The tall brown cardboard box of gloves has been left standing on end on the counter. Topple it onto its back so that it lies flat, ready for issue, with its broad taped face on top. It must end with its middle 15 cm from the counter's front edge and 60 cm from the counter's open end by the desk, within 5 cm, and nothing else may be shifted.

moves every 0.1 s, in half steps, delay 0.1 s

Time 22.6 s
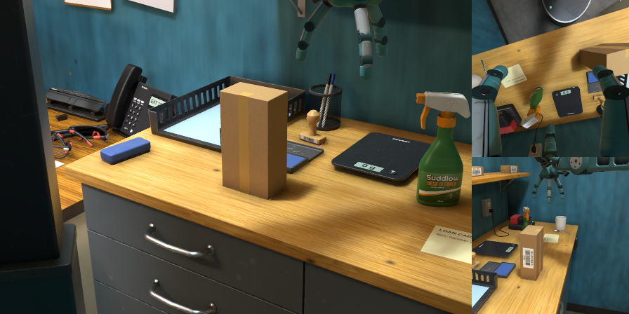C524 R549579531500600500484500599148t500416653i573542653m427542653e486537524

hold
Rt500498499i502501499m498501499
Rt500491495i508505495m492505495
Rt500483489i515509490m485509490
Rt500480486i518511487m482511487
Rt500483488i515509489m485509489
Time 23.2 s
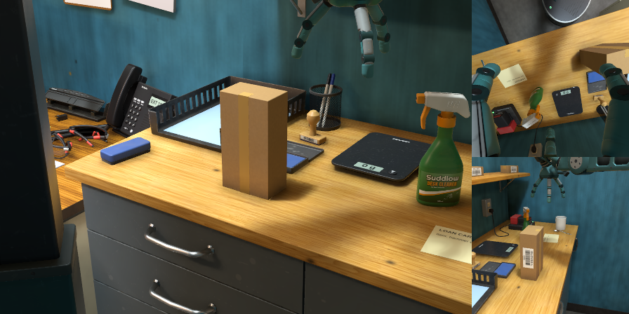C524 R549579531500600500484500599148t500403645i583548646m417548646e486537524

Rt500492493
hold
hold
R500502500t500504503i499500500m501500500
R503514503501498492500t500503502i497499501m503499501
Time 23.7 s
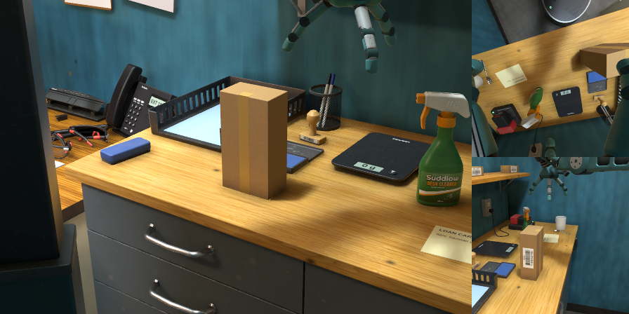C524 R549579531500600500484500599148t500391635i595555638m405555638e486537524

R507528505503496482500t500508505i492495506m508495506
R505542503502498472500t500502501i499499500m501499500
R503548500502500466500t500501501i496498503m504498503
R498550494502502463500t500509504i485491508m515491508
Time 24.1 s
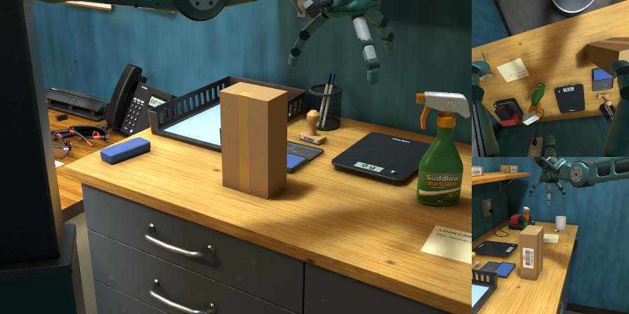C524 R550584531512599501483501599148t500398640i590552641m410552641e483551524

R495546491502504463500t500499500i498499501m502499501
R494544490502506463500t500509505i488493506m512493506
R492540488502506463500t500495498i508505495m492505495
R489540488504504465500i507504495m493504495
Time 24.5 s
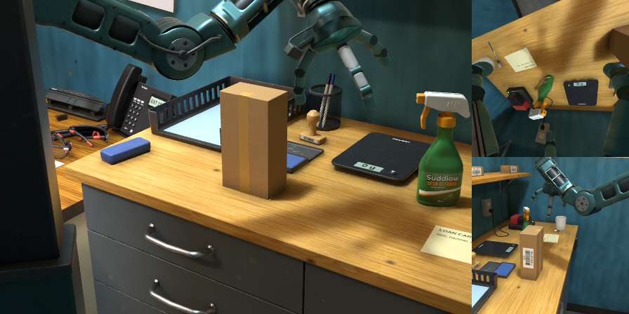C524 R550595530539592502486504599148t500401642i582548645m418548645e473574522

R488538489504504465500
R482536489505504463500
R479534489505502463500
R474534488505500463500
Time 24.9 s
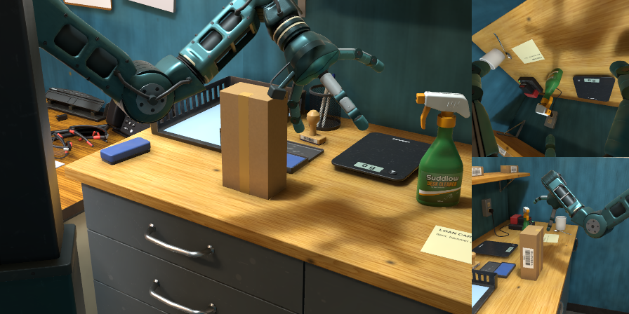C524 R548602527562578503490504599148t500397640i589551640m411551640e459591518

R468534491505498463500
R459532493505494463500
R452528494506492465500
R445526498508488466500
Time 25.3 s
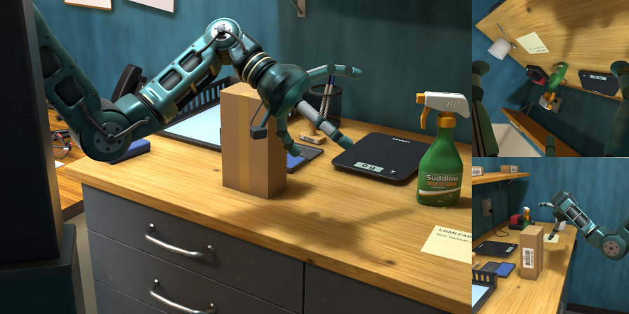C524 R542609525581558507489503599148t500397640i589551640m411551640e441604511

R438524502508484466500
R430522503508480469500
R426518507507478472500
R423514512506476473500
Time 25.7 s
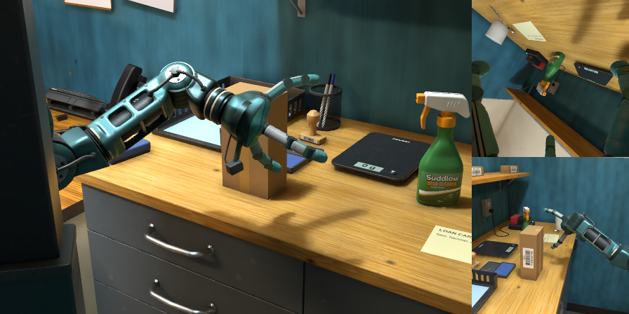C524 R529614526591536520479501598148t500397640i589551640m411551640e418612499

R421512516506472476500
R422510521506470479500
R426508525507468481500
R429510531508468485500
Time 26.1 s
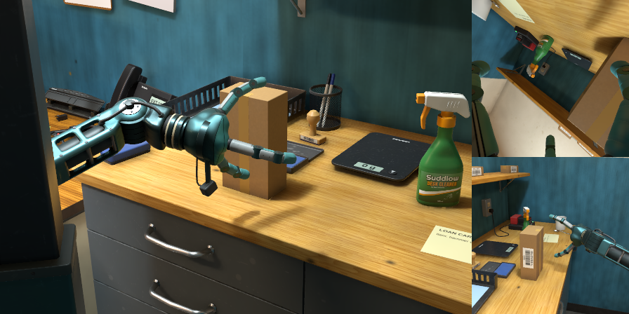C524 R512615530590519539460503592148t500397640i589551640m411551640e399612487

R434510537507466486500
R441514545508464488500
R450518549509466492500
R462520550509470495500
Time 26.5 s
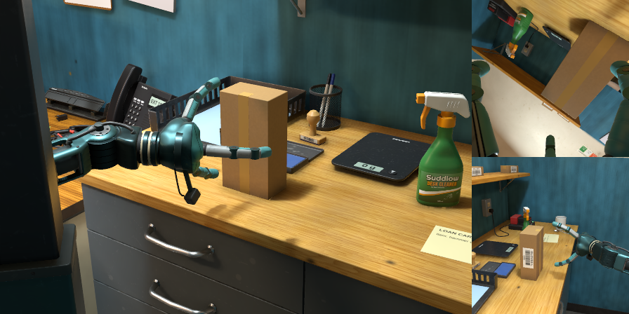C524 R497617539579507561439503579148t500397640i589551640m411551640e388610478

R472520546507474496500
R482518537507478499500
R491514526506484500500
R496508514
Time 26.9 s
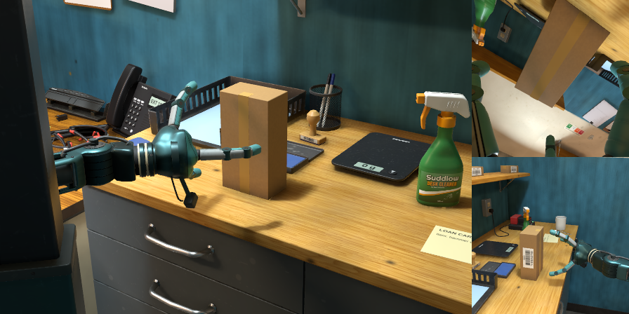C524 R490621549565501576424501565148t500397640i589551640m411551640e387609477

hold
hold
hold
hold
R510512515
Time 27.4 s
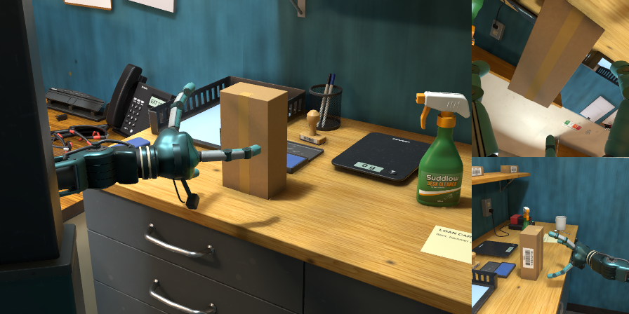C524 R490622551563500578422500563148t500397640i589551640m411551640e388610478

R525524531t500503503i498499502m502499502
R538528549t500504503i495497503m505497503
R545524559t500503502i498499501m502499501
R539516553t500502501i498499502m502499502
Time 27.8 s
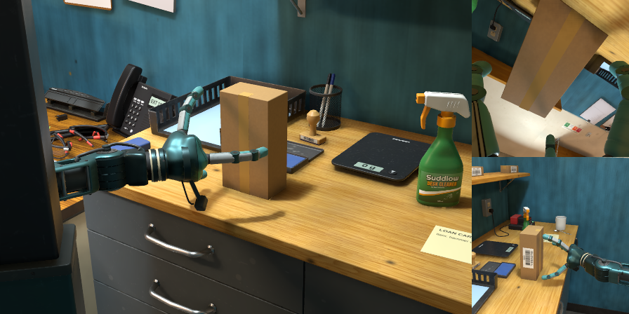C524 R494626557563500578422500563148t500399642i587550642m413550642e395611482

R529508539t500503501i497498502m503498502
R517502525t500501501i500500501m501500501
R509500513t500505504i495497504m505497504
R504500504t500509507i491495507m508495507
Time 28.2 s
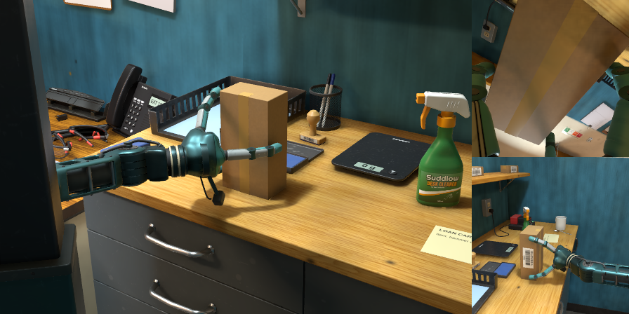C524 R501629566563500578422500563148t500402643i585549644m416549644e403613489

Rt500511507i489494508m509495507
Rt500502501i490494506m510494506
R499500501500500500500t500496497i490494503m511494503
Ri489494502m511494502
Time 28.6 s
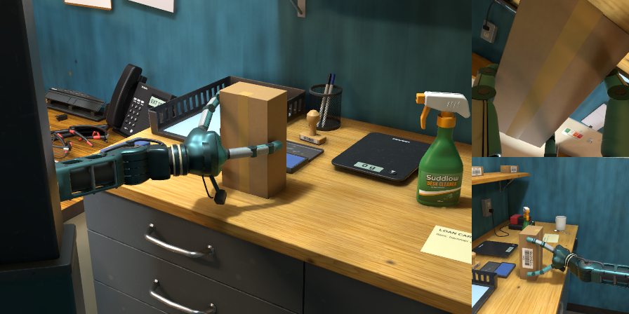C524 R502629567563500578422500563148t500409649i576544651m424544650e404613490

Ri494496501m507496501
Ri495497500m505497500
Rt500507504i495497501m505497501
Rt500514507i487492503m513492503
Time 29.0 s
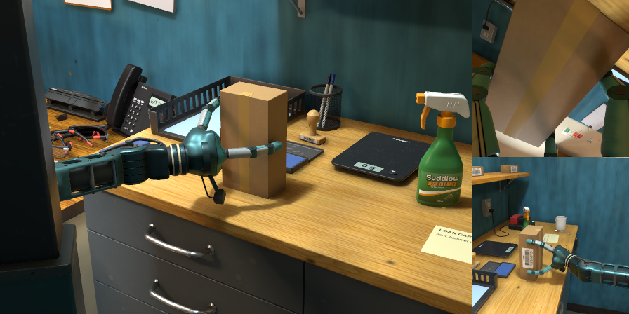C524 R501629567563500578422500563148t500404646i568539652m433539652e404613490

Rt500519508i481489503m520489503
Rt500519507i480488503m521488503
hold
R503498500499500501500
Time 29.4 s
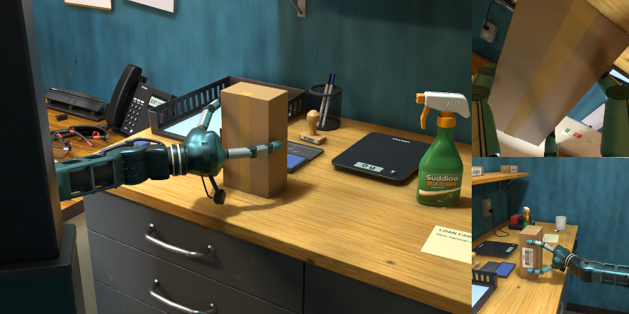C524 R501629567563500577423500563142t500407648i563536653m437536653e404613490

R510492502493502507500
R518484500485502510500
R526482490478502514500
R532482482475502517500
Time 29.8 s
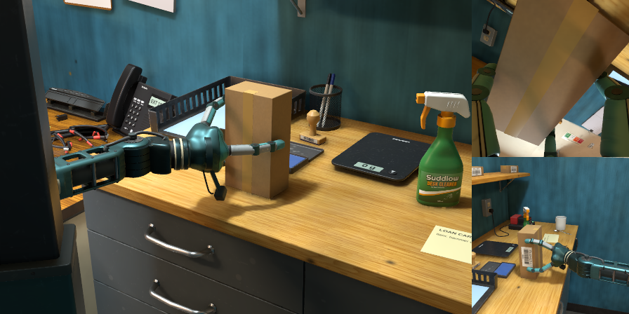C524 R503628567564507577423500564140t500407648i562536653m438536653e404613490

R537484475472500520500
R537484470470500521500
R539488466470502521500
R539494466470502521500
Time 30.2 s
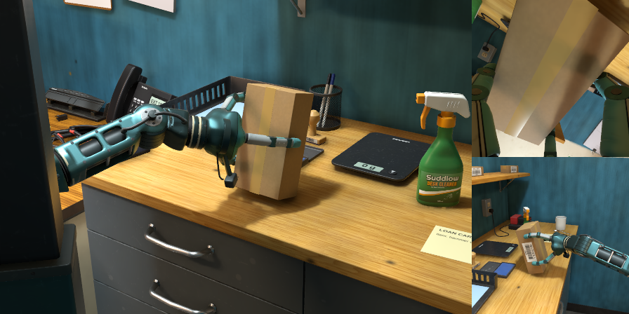C524 R511625561561532572424501564140t500407647i561535654m438536653e408613493

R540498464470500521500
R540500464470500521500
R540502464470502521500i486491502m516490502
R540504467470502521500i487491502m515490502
